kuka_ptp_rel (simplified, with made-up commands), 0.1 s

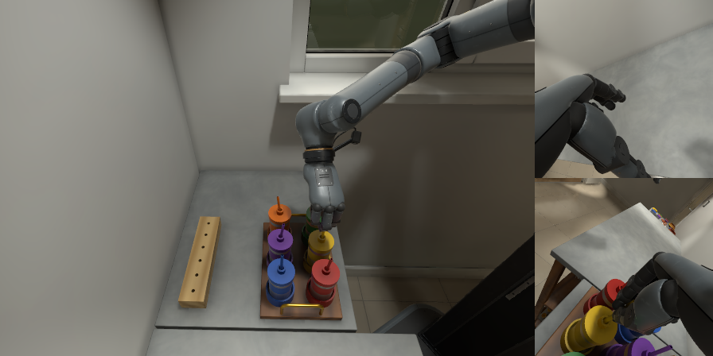R joints -25 56 3 116 90 -61 -64, 367 -345 198, 3 7 -100, 43 90 8, 0, tips 17 39 124, 24 52 125, 6 50 124, -13 40 63. L joints -6 11 -40 130 -18 -89 36, 430 84 302, 0 0 -100, -100 0 0, 96, tips 17 13 122, 29 -106 123, 6 -107 125, -18 -107 121. Torso joints 886. Base. Camera 661 -81 686, -35 -64 -69, -87 49 -1

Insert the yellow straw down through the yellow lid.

R: PTP_REL {A1 0.38, A2 -0.42, A3 -0.71, A4 -0.87, A5 -0.25, A6 0.28, A7 -0.66}
